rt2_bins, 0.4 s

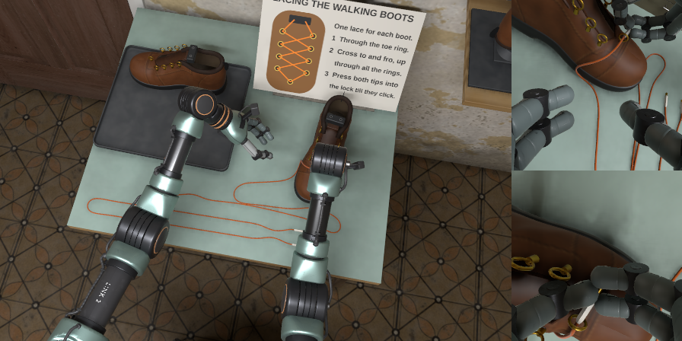R 722 -137 836, 25 -6 -97, -87 -45 -20, 0, tips 0 -8 129, 12 4 130, -12 6 131. L 717 38 899, 9 -70 -71, -87 -40 28, 36, tips 0 27 146, 12 -26 146, -12 -26 147. Base. Camera 184 -111 2144, 34 11 -93, 34 -94 1

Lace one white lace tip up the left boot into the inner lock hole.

0 124 121 133 102 103 111 255 128 128 128 128 128 128 128 128 128 123 87 126 114 117 136 182 128 128 128 128 128 128 128 128 128 128 128 128
